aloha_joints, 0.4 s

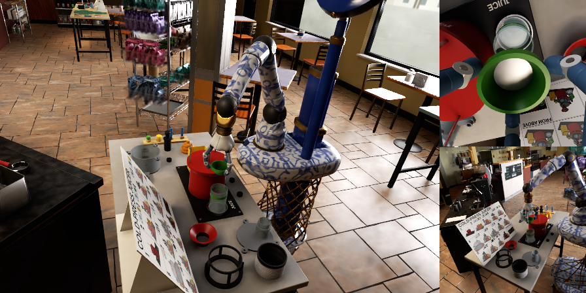R joints -10 19 28 109 -11 55 3, 409 228 227, 0 -1 -100, 77 64 -1, 71, tips 0 -43 146, 39 22 146, -38 21 147. Torso joints 491. Base. Camera 803 1134 878, -34 -80 -50, -94 34 9
[-0.177, 0.335, 0.481, 1.903, -0.193, 0.953, 0.050, 0.50, 0.000, -0.043, 0.146, 0.039, 0.022, 0.146, -0.038, 0.021, 0.147, 0.491, 0.000, 0.000, 0.000]

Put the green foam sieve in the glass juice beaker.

[-0.219, 0.440, 0.441, 1.986, -0.258, 0.773, 0.112, 0.39, 0.000, -0.040, 0.146, 0.034, 0.019, 0.146, -0.033, 0.019, 0.146, 0.491, 0.000, 0.000, 0.000]
